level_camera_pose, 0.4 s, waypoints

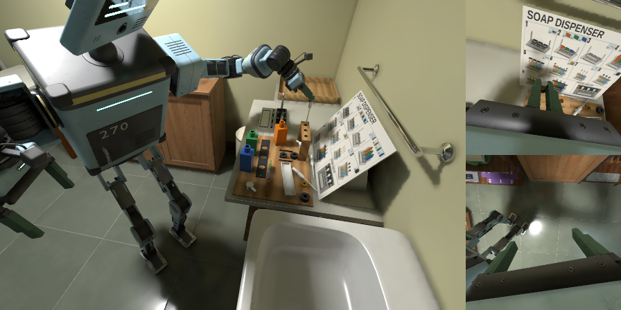R -374 360 275, 16 99 2, 8 1 -100, 110. L 318 398 845, 71 69 -15, -21 0 -98, 11. Base. Camera 657, -1 64 77, 100 1 0
R407590319516599502508501400110 L580600461571569485479500402011 B500500500

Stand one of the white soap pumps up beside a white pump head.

L579602462571569485479500402007
